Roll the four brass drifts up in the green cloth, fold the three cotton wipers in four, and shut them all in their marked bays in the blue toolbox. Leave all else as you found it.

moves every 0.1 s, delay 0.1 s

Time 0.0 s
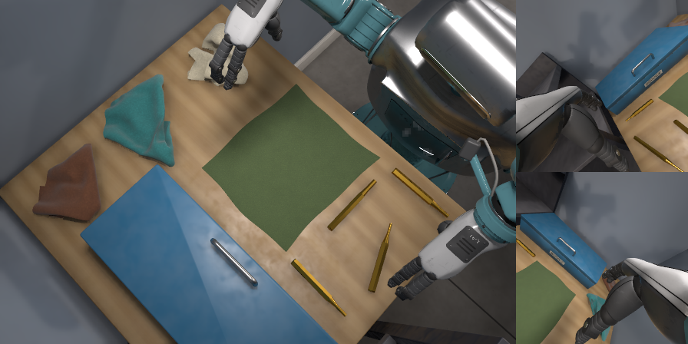C574 R500651340500600500431500428096t515488623i521606624m504606625e506658403 L565667264500600500569500572096t515512623i521394624m504394625e640655255

hold
R500500495t500503501i500498501m500499500
R499501486499500501500t500508502i500495501m500497500
R498502475t500501500i500498500m500499500
R498503466498500501500t500513503i500492502m500494500
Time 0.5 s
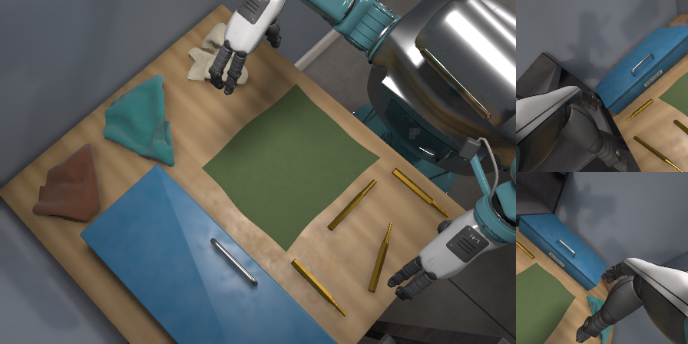C574 R500652335499600499430499428095t515493625i521601625m504604625e506658400 L565667264500600500569500572096t515512623i521394624m504394625e640655255

R498505461498500502500t500502500i500497500m500497500
R497507460498500502500m500495500
R497509460498500502500t500500499i500498499m500495500
R497511460498500502500t500499500i500499500m500499500
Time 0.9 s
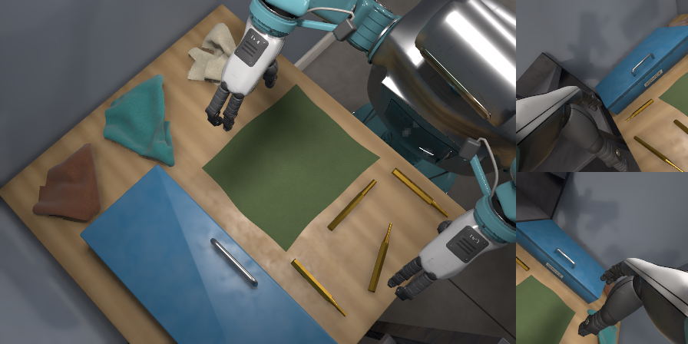C574 R499654318497600497431496428087t515496625i521597625m504599625e507657389 L565667264500600500569500572096t515512623i521394624m504394625e640655255

R498512461497500502500t500510501i500493501m500496500
R498513462497500502500t500501500i500497500
R497515462498500502500t500501499i500496500m500495500
R496516462498500502500t500499499i500498499m500495500
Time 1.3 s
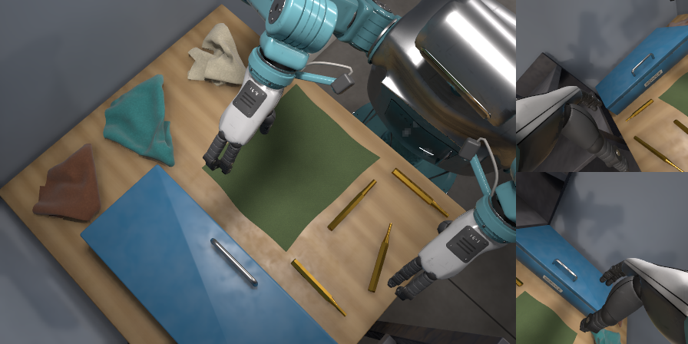C574 R497660301494600494431492428079t515500625i521593626m504595625e507658379 L565667264500600500569500572096t515512623i521394624m504394625e640655255

R497517463497500502500t500501499i500496500m500495500
R497518464497500502500t500504500i500496500m500495500
R496520465498500502500t500504500i500495500m500495500
R496522466498500502500t500505500i500496500m500495500
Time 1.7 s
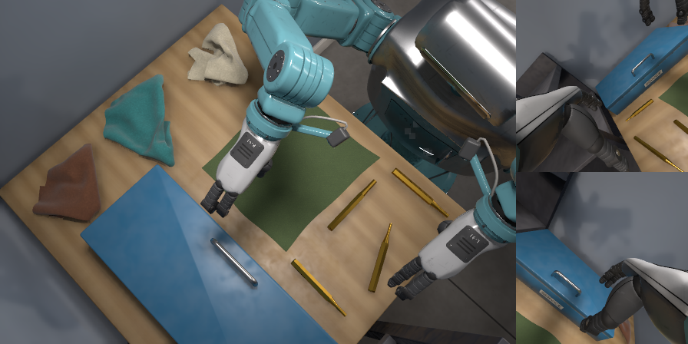C574 R496668286492599491431488429071t515503625i521588626m504589625e509661369 L565667264500600500569500572096t515512623i521394624m504394625e640655255

R497525468498500502500t500504500i500496500m500495500
R497528470498500502500t500504500i500496500m500495500
R497528474498500502500t500504500i500496500m500495500
R497525478t500504500i500496500m500496500
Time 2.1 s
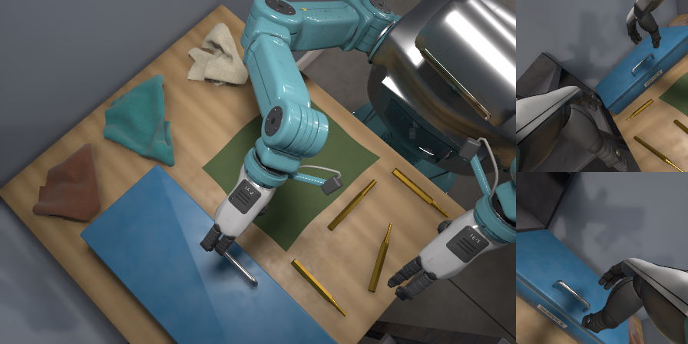C574 R494679273489599489431485429061t515507625i521583625m504583625e509666362 L565667264500600500569500572096t515512623i521394624m504394625e640655255

R498520483498499501500t500504500m500497500
R499515487t500504500
R499510493t500504500i500497500m500498500
Rt500512499i500491499m500495499
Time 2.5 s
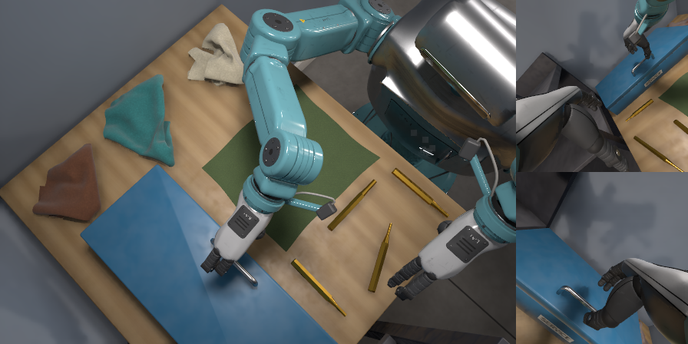C574 R493686267488599487432483429054t515512625i521580625m504580625e508670358 L565667264500600500569500572096t515512623i521394624m504394625e640655255

Rt500502500i500499500m500499500
Rt500499500i500503500m500501500
hold
hold
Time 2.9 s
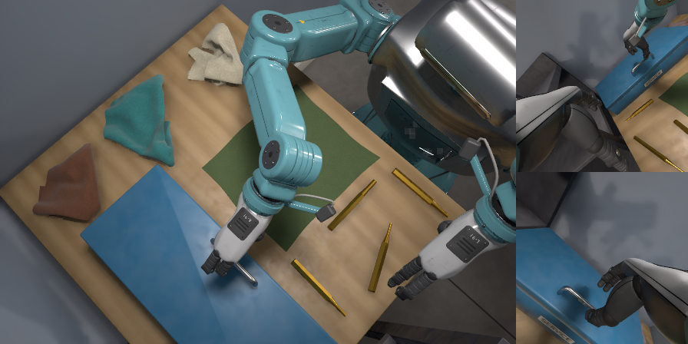C574 R493686267488598487432483429050t515514624i521580625m504580625e508670358 L565667264500600500569500572096t515512623i521394624m504394625e640655255

R500501500e501496502 L500501500
Re502493502
R500500500e502495501 Le502496499
Re501495501
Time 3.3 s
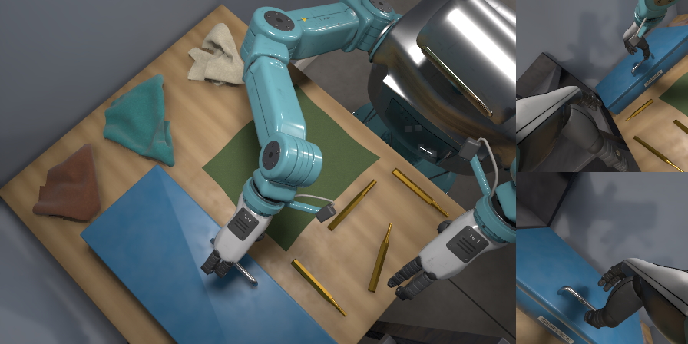C574 R493686267488598487432483429052t515513624i521580625m504580625e509668359 L566667264500600500569500572096t515512623i521394624m504394625e641655255

Re501495501 L499501499e504494500
Re501494502 Le504493500
Re502493502 Le505492499
R500501500e502491502 Le505491499
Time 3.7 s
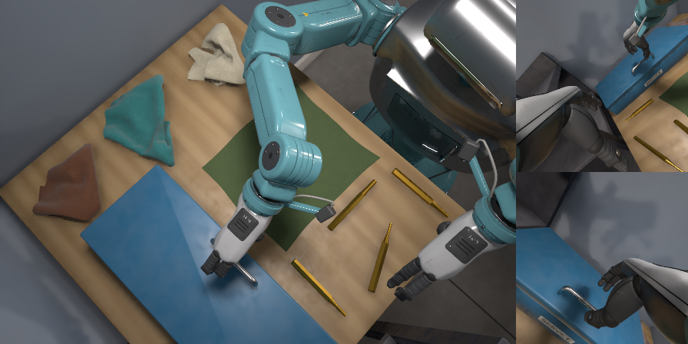C574 R493686267488599487432483429052t515513624i521580625m504580625e509665360 L565667264500600500569500572096t515512623i521394624m504394625e643652255

Re502490502 L500501500e506490500
Re504490503 Le506489500
Re503490502 Le506488500
Re503489502 Le506487500
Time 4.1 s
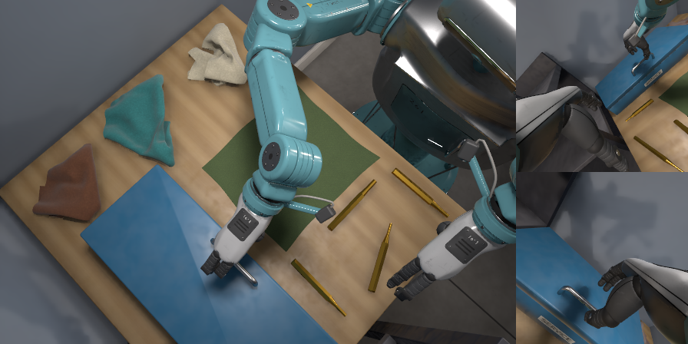C574 R493686267488599487432483429052t515513624i521580625m504580625e510661362 L565667264500600500569500572096t515512623i521394624m504394625e645647255

Re504488502 Le506487501
Re505489502 Le506488501
Re504490502 Le505488501
Re505489502 Le505487501
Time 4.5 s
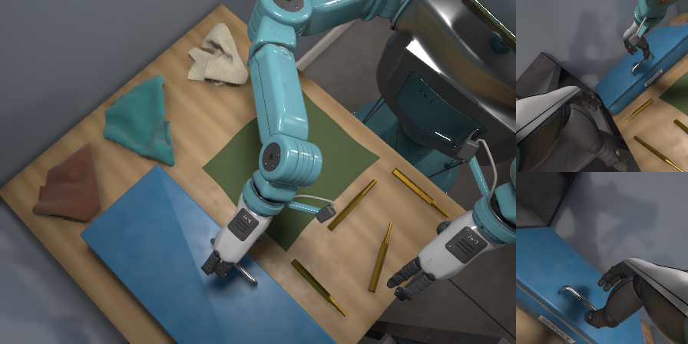C574 R493687267488599487432483429052t515513624i521580625m504580625e512656363 L565668263500600500569500572096t515512623i521394624m504394625e648641256

Re506488502 Le505487501
Re506488501 Le505486501
Re506488501 Le505485502
Re506488501 Le505485502
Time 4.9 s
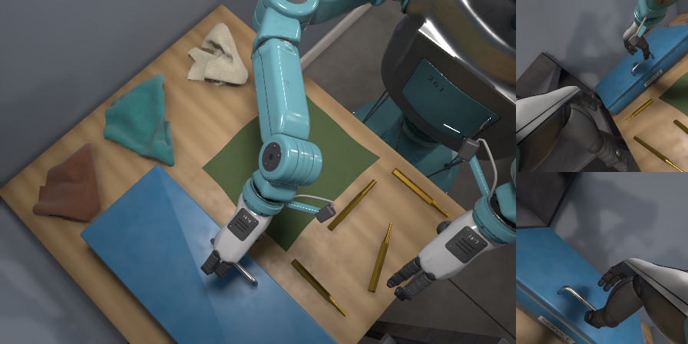C574 R493687267488599488432483429052t515513624i521580625m504580625e515651364 L565668264500600500569500572096t515512623i521394624m504394625e650635256

R500500500e507488501 Le505486502
Re507488500 Le504486502
Re507488500 Le504485502
R500499500e506489500 L500500500e503487502
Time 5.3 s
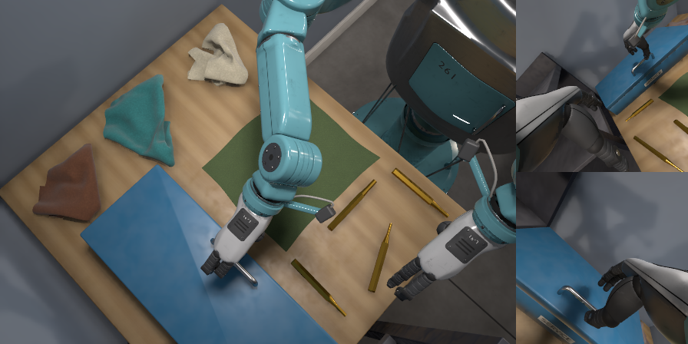C574 R493687267488599487432483429052t515513624i521580625m504580625e517646364 L565668264500600500569500572096t515512623i521394624m504394625e651629257

Re506491500 Le503489502
Re505492499 Le502490501
Re505493500 L500499500e502491502
Re504494500 L501499501e502492501
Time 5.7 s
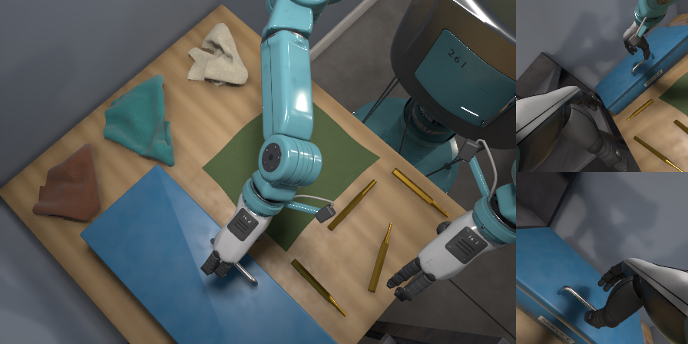C574 R493686267488599487432483429052t515513624i521580625m504580625e520642364 L565668264500600500569500572096t515512623i521394624m504394625e652625258

Le502493501
R500498500e503495500 L500499500e501494501
Re503496499 Le500496502
hold
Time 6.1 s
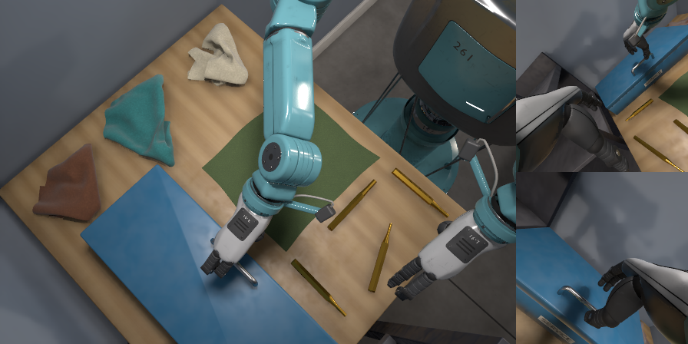C574 R493686267488599487432483429052t515513624i521580625m504580625e521640364 L565667264500600500569500572096t515512623i521394624m504394625e653622258

L500499500
L500499500
hold
hold
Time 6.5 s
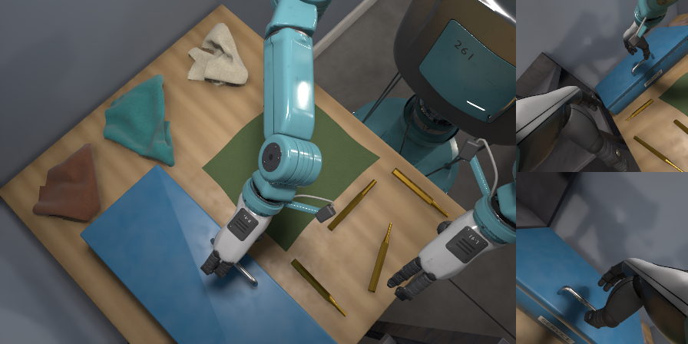C574 R493686267488599487432483429052t515513624i521580625m504580625e521640364 L565667264500600500569500572096t515512623i521394624m504394625e653622258

hold
hold
R500503500t500502500i500499500
R499507499t500507500i500496500m500498500
R498512498t500502500i500498500
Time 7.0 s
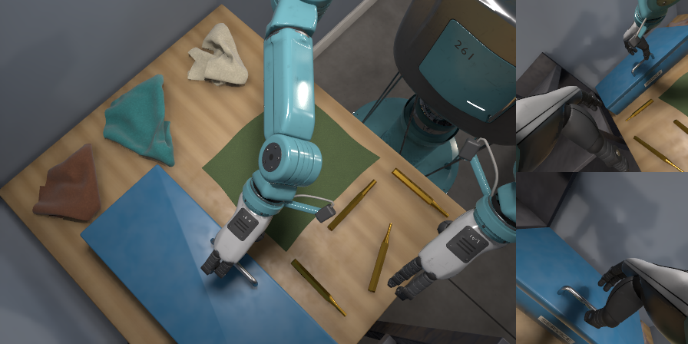C574 R493688267488599487432483429050t515515624i521579625m504580625e521641364 L565667264500600500569500572096t515512623i521394624m504394625e653622258

R498515498t500504500i500497500
R498516498500501501500t501514498i500490499m500494499
R498515498t500504500i500495500m500495500
R498515498t500503500i500495500
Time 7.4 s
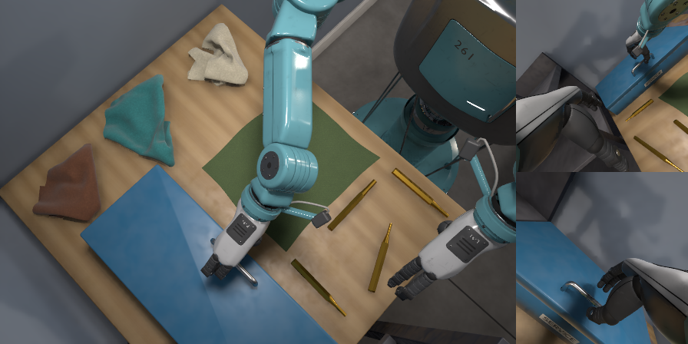C574 R492694266487598488431482429033t516525624i521571625m504575625e522644362 L565667264500600500569500572096t515512623i521394624m504394625e653622258

R498513498t499498501i500498501m500496501
R499509498t500503500i500497500m500499500
R500506499t501514497i500491498m500496499
R500503500t500502500i500498500m500499500
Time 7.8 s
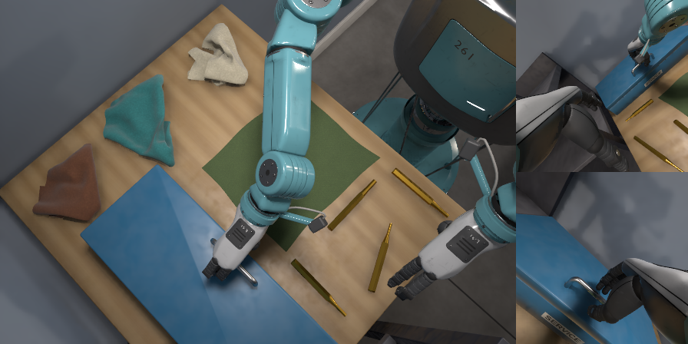C574 R492698265487598488431482429028t516527624i521568625m504572625e523647361 L565667264500600500569500572096t515512623i521394624m504394625e653622258

R499501500t500497500i500502500m500498500
hold
R500500500
Rt500502500i500497500m500498500
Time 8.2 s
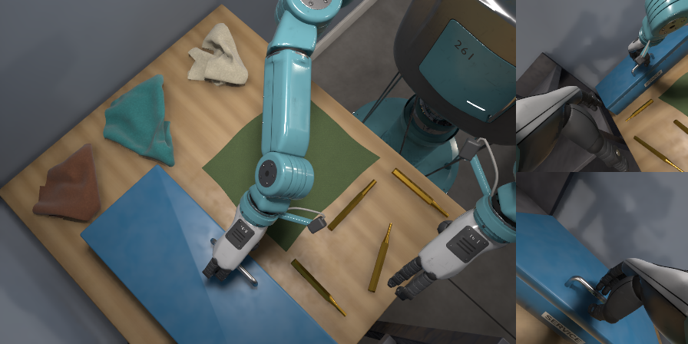C574 R492699265487598487431482429031t515524624i521570625m504570625e523647361 L565667264500600500569500572096t515512623i521394624m504394625e653622258

Rt500508500i500491500m500492500
Rt500502500i500498500m500499500
Rt501512497i500493498m500496499
Rt500501500i500497500m500497500
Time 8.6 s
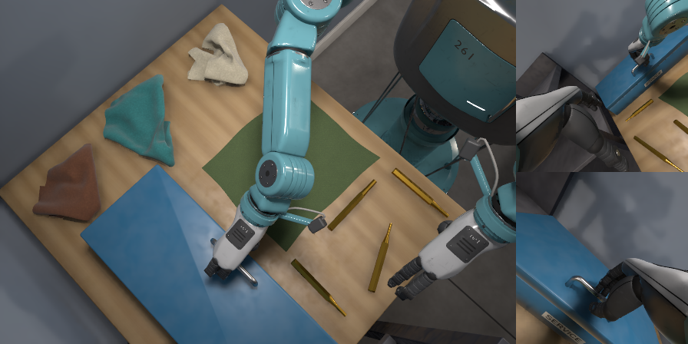C574 R492699265487598487431482429021t516530624i521564625m504566625e523647361 L565667264500600500569500572096t515512623i521394624m504394625e653622258

Rt499502501
Rt499499502m500496501
Rt499502501i500498500m500497500
Rt501509497i500493498m500496499
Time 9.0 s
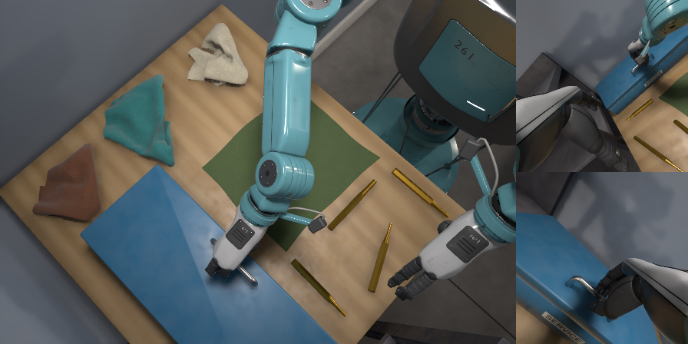C574 R492699265487598487431482429014t515532625i521561625m504561625e523647361 L565667264500600500569500572096t515512623i521394624m504394625e653622258

Rt502521492i499485495m500492497
Rt500503499i500499500m500499500
Rt501510497i500497499m500498499
Rt502520492i500490496m500496498
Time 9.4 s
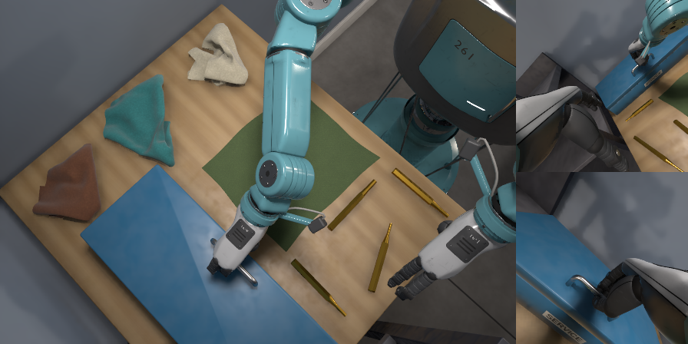C574 R492699265487598488431482429003t515538623i521555624m504557624e522647361 L565667264500600500569500572096t515512623i521394624m504394625e653622258

Rt504529486i499484492m500492496
hold
Rt503523489i499485493m500494498
Rt504522488
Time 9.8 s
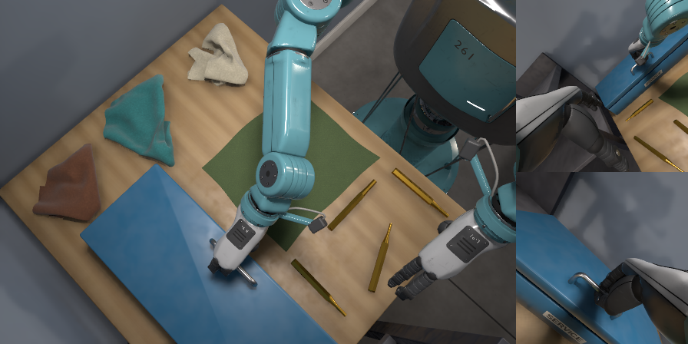C574 R492699265487598488431482429000t514546621i518553623m504551622e522647361 L566667264500600500569500572096t515512623i521394624m504394625e653622258

Rt501490504i502508503m500504504
Rm500501503
Rm500500503
Rt500502500i501499500m500501500
Rt501519493i500489496m500497497
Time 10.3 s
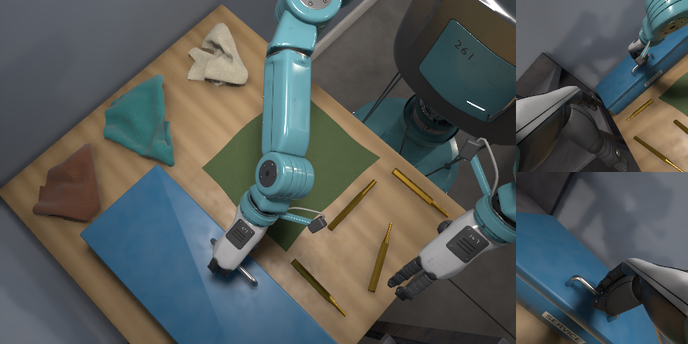C574 R491699265487598487431482430006t515536625i521560626m504553626e522647361 L565667264500600500569500572096t515512623i521394624m504394625e653622258

Rt503531486i499481492m501493495
R500498500t504533483i499481491m501490495
R499495499500500499500t504528485
R498493498
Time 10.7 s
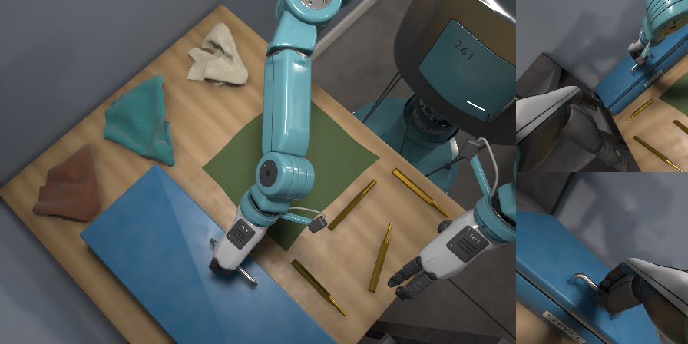C574 R492699265488598488431483429000t515546622i521553623m505550623e522647361 L565667264500600500569500572096t515512623i521394624m504394625e653622258

R498491497
R497488497
R497486496t500492503i499506502m499502502
R497485496t501500501i499501501m499502501
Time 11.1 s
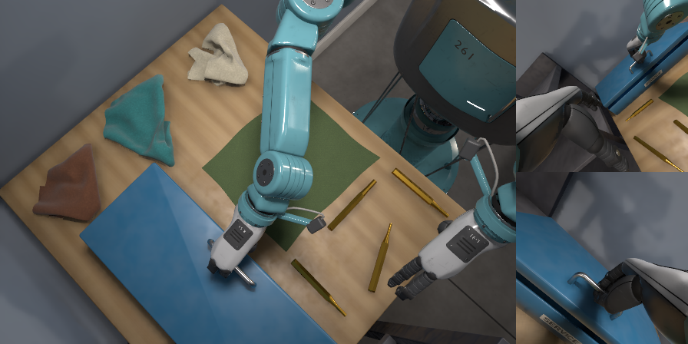C574 R491695264488599488431483429000t515546621i522553623m505550623e524645360 L565667264500600500569500572096t515512623i521394624m504394625e653622258

R496485496t502513495i499493497m500497499
R496485495t504529485i499483492m500492495
R495484495t504530483i499482491m501490494
R496486495t504528485
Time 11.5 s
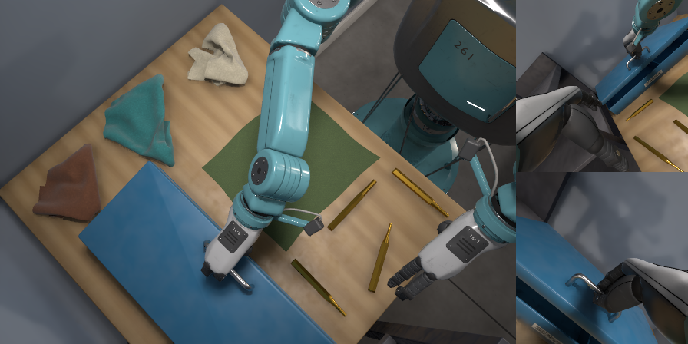C574 R489690262488599488431483429000t516546622i523554624m504551624e526644357 L565667264500600500569500572096t515512623i521394624m504394625e653622258

R497489497t504525486i498482491
R499492499m500492496
hold
hold
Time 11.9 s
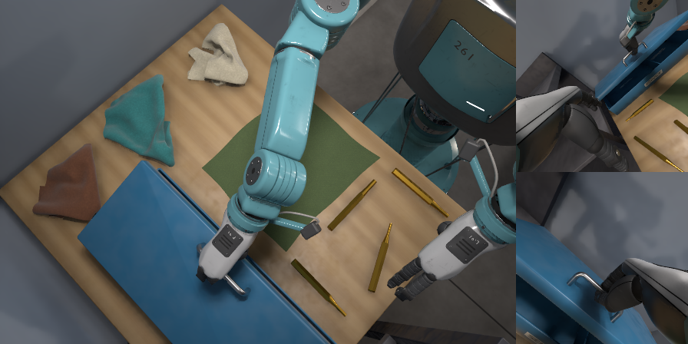C574 R488687261489599488431484429000t515548621i517555624m505550624e528643355 L565667263500600500569500572096t515512623i521394624m504394625e653622258

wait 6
R501496502 L501500502
R503496503 L503500503 B503500500
R505496506 L505499506 B506500500
R507497508 L507499507 B509500500
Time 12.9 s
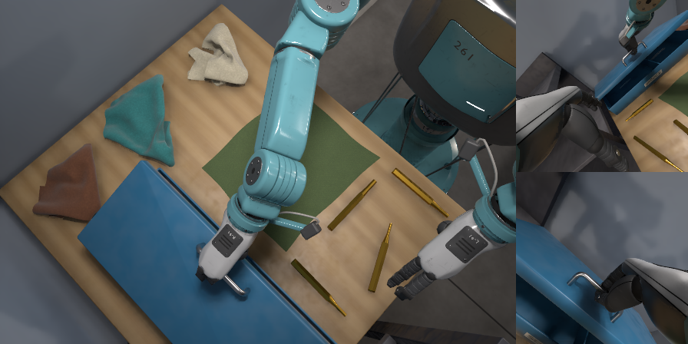C574 R488687261489599488431483429000t515548621i517555624m505550624e526643356 L565667264500600500569500572096t515512623i521394624m504394625e652622257

R509497510 L509499509 B511500500
R510497511 L510499510 B513500500
R510497512 L510500511 B514500500
R510497512 L510500511 B513500500
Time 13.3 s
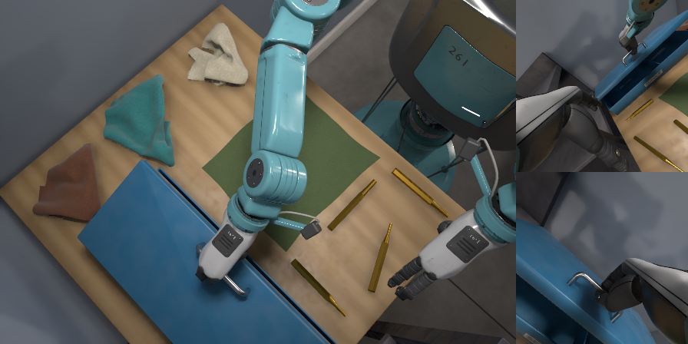C574 R488687261488599488431483429000t515548621i517555624m505550624e517641358 L565667264500600500569500572096t515512623i521394624m504394625e651621253

R510497511 L510499510 B512500500
R509497510 L509499509e505495501 B511500500
R507497508 L507500507 B509500500
R505497506 L505500506 B506500500
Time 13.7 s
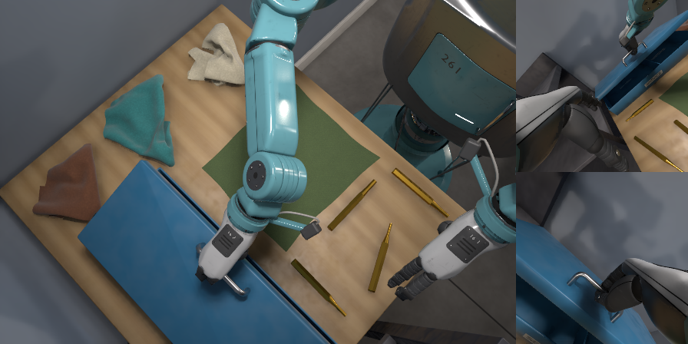C574 R488686261488599488431483429000t515548621i517555624m505550624e511639358 L565667263500600500569500572096t515512623i521394624m504394625e649620250

hold
hold
hold
hold
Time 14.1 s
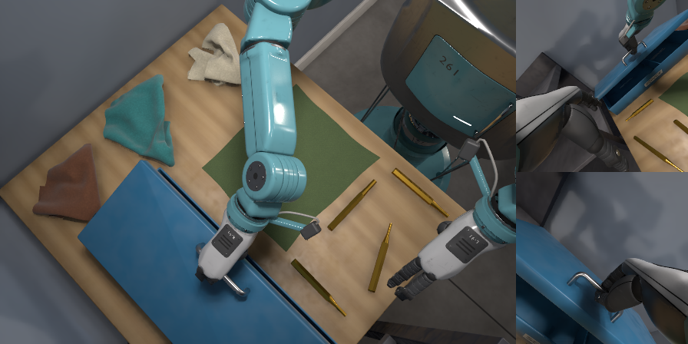C574 R488686261488599488431483429000t515548621i517555624m505550624e511638358 L565667264500600500569500572096t515512623i521394624m504394625e649620249

R501498501
R501497501 L501499501
Re499500501 Le500502500
Re498502501 Le500504500
Re496504501 Le499506499
R501496501e496504501 L501498501e499507499
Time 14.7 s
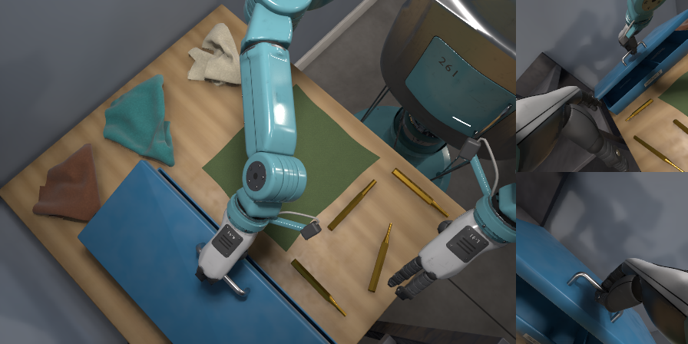C574 R488687261488599488431483429000t515548621i517555624m505550624e510640358 L566667264500600500569500572096t515512623i521394624m504394625e649621249

Re495505501 L501498501e499508499
Re495507501 Le499509499
Re495508501 Le498511499
Re494508501 Le498512499
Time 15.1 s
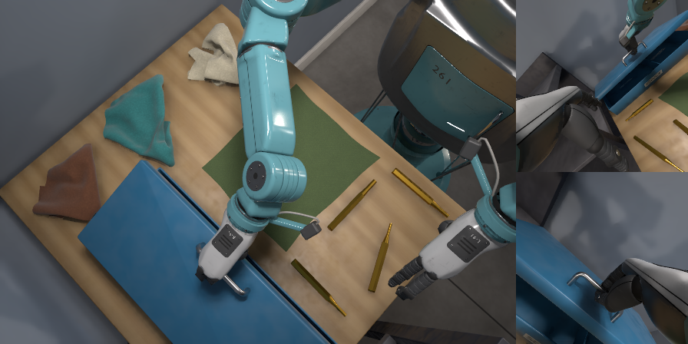C574 R488687261489599488431483429000t515548621i517555624m505550624e508643358 L566667264500600500569500572096t515512623i521394624m504394625e649625249

Re494509500 Le497513499
Re494510500 Le496513499
Re495510500 Le496513499
Re495510500 Le496513499
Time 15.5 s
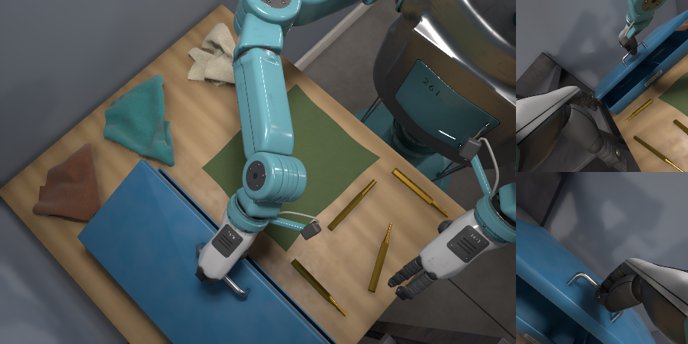C574 R488687261489599488431483429000t515548621i517555624m505550624e505648358 L566667264500600500569500572096t515512623i521394624m504394625e647631248

R501496501e495510499 Le496514499
Re495510499 Le495514499
Re496510499 Le495513499
R501497501e496509499 L500500501e495511499
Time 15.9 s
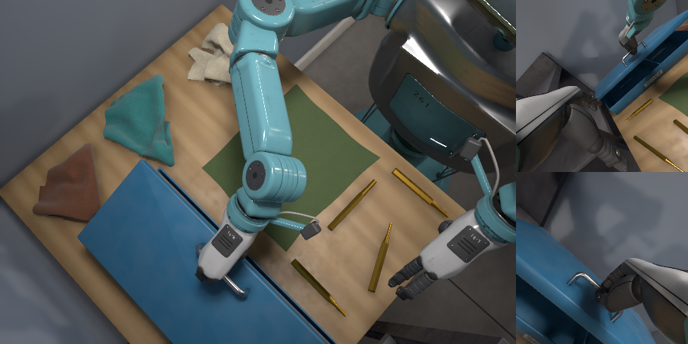C574 R488686261489599488431483429000t515548621i517555624m505550624e503653357 L566667264500600500569500572096t515512623i521394624m504394625e646637247

Re497508499 Le496509499
Re497507499 Le496509499
R501498501e498505499 Le497508499
Re498506499 L501501500
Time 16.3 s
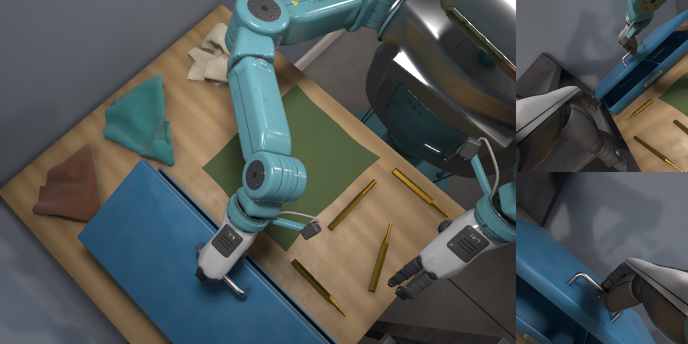C574 R488686261488599488431483429000t515548621i517555624m505550624e502656356 L565667264500600500569500572096t515512623i521394624m504394625e644641247

hold
hold
hold
hold
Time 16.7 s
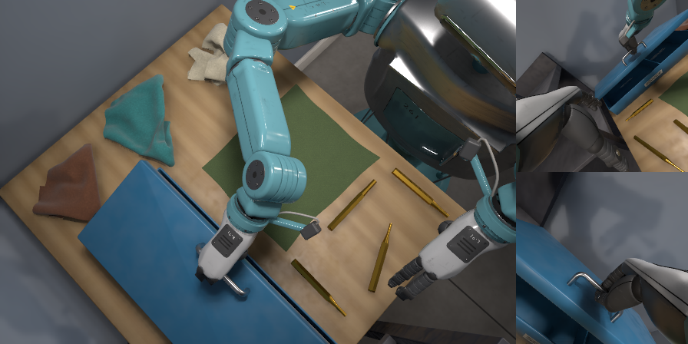C574 R488686261488599488431483429000t515548621i517555624m505550624e502657356 L566667264500600500569500572096t515512623i521394624m504394625e644641247

R500498500 L498501497499500503500t500499500i500501500m500501500
R499497499 L496501493497500507500t500498501i500502501m500503500
R498495498 L494502489495499510500t500495501i500503501m500502500
R497494498500500500500 L491502485494499513500i500504501m500502500
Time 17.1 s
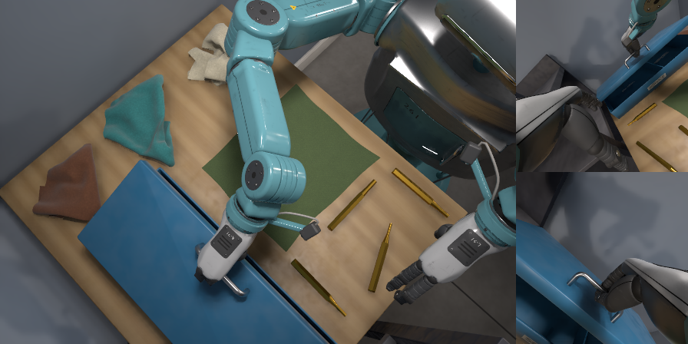C574 R487686260488599488431483429000t515548621i517555624m505550624e502657356 L564668261491600496569509572096t515510624i521396625m504396625e646643246

R497493498 L490503483493499515500t500495501
R497493498501500500500 L491503483493500515500t500491502i500506501m500503500
R497493498 L490503484493500514500t500498500i500502500m500505500
R497492497 L490503484493501514500t500493501i500503501m500502500
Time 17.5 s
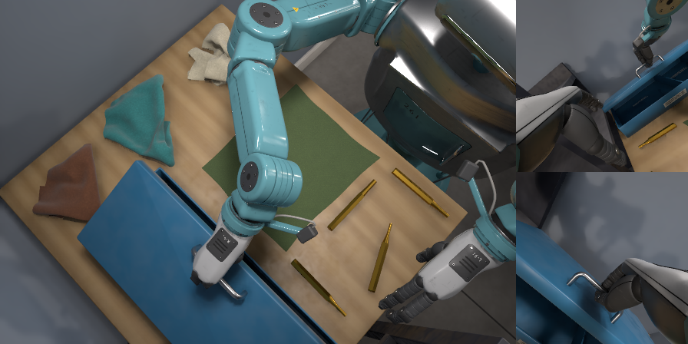C574 R486683259489599489431484429000t515548621i517555624m505550624e504656354 L558669253471595486564530571087t515502625i521402626m504399625e651649242

R497492497 L490503483492501514500t500484501i500510501m500505500
R497492498500500500500 L491503483492501515500t500499499i500503499m500504500
R497492498500500499500 L490503484492501515500t500502499i500500499m500505500
R497491498 L490504484492502514500t500505499i500499499m500505500
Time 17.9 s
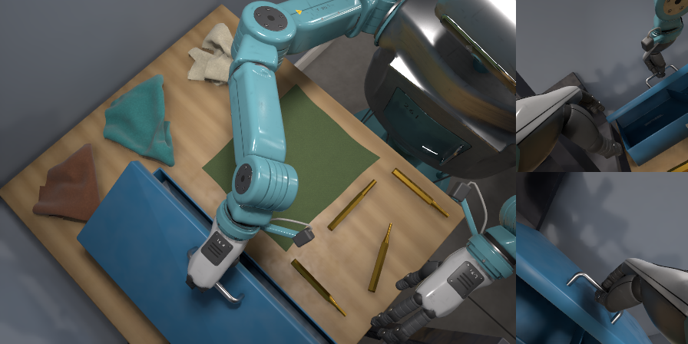C574 R484681258490599489431485429000t515548621i517555624m505550624e505656351 L553670245451584477557551565077t515497625i521407626m504404625e655657239

R497491498500500500500 L490504483492502514500t500500499i500501500m500501500e510516495
R497491498 L490504483492502514500t500489500i500508500m500503500e507518495
R497491498500500500500 L490503483491503514500t500497500i500503500m500504500e505521494
R497491497 L490503483491503513500t500495500i500503500m500504500
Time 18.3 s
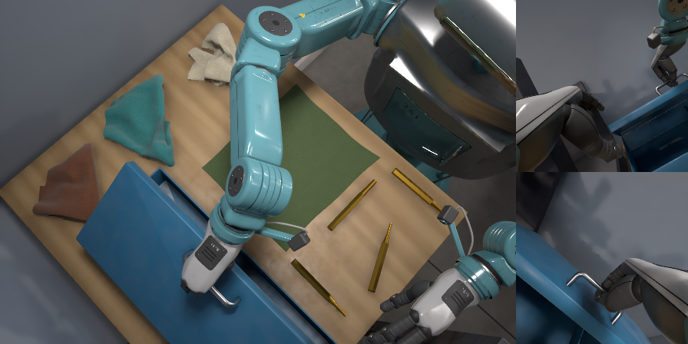C574 R483679256491599490431487428000t515548621i517556624m505550624e508656349 L548671237435570469547568556068t515492625i521411626m504407625e658665237

R497491497500501500500 L490503483491503513500t500485499i500509500m500508500
R497491498 L490504483491503513500t500499500i500503500m500504500
R498492499 L491503484491503512500t499500500i500500499m500501500
R499493500 L492502487492503510500t500502500i500501500m500502500
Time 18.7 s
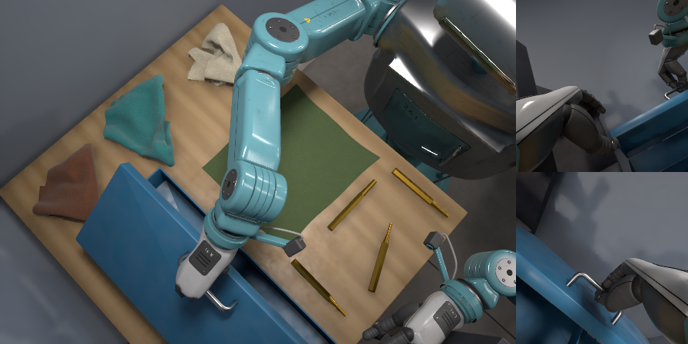C574 R481678255492599491431488429000t515548621i517556624m505550624e510655346 L543672230422552465535582544059t515488625i521415626m504413625e658674235

R500493500500500501500 L494502491494502507500t500499500i500502500
R501497501500500500500 L500499500500501500500t500501500i500501500m500502500
Lt500504500i500499500
Li500498500
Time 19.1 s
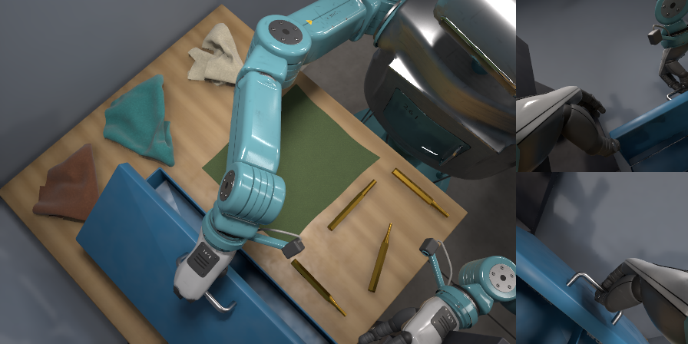C574 R481678254492599491431488429000t515549621i517556624m505550624e511655345 L542672230422551464535583543059t515489625i521416625m504415625e658674235

hold
hold
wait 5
L497500506t500499500
L493501511t500495500i500503500m500502500
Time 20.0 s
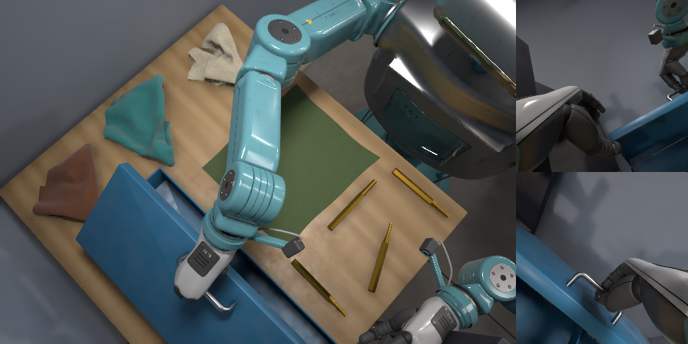C574 R481678254492599491431488429000t515549621i517556624m505550624e511655345 L542672230422551464535583544062t515491625i521415626m504415625e657674235

L487501517t500499500i500501500m500501500
L483500520499500500500
L480499520498498500500t500502500
L478499519497496498500e464492502
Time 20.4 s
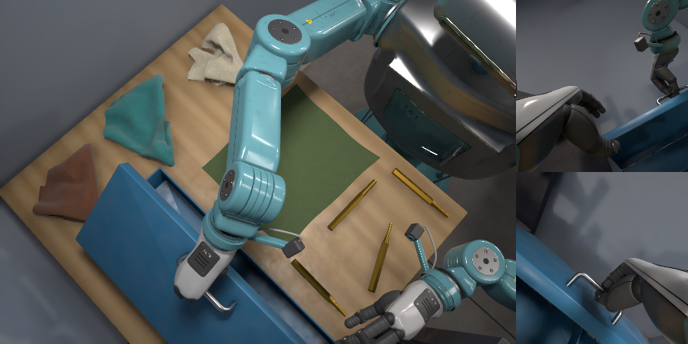C574 R481678254492599491431488429000t515549621i517556624m505550624e511655345 L535672238422551463535584543059t515490625i521416626m504416625e647674234

L476499518496494497500e460488505
L475499517495493496500e458487508
L474499516494492495500e457488511
L474499514493491495500e455490515
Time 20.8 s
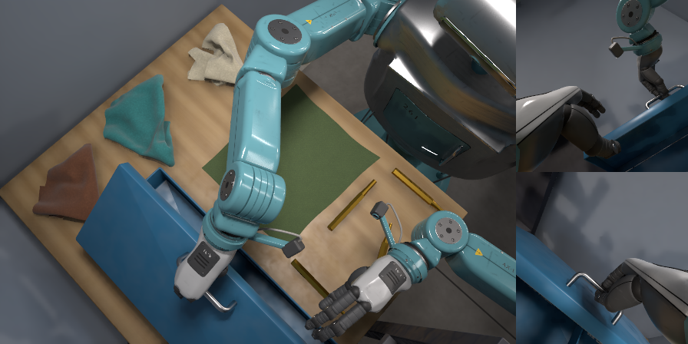C574 R481678254492599491431488429000t515549621i517556624m505550624e511655345 L524672244430553452535584541060t515490625i521416626m504416625e629669237

L473498511493490495500e456490518
L473500507494491495500e461493518
L476503498496494497500e473499513
L480506489e485503507
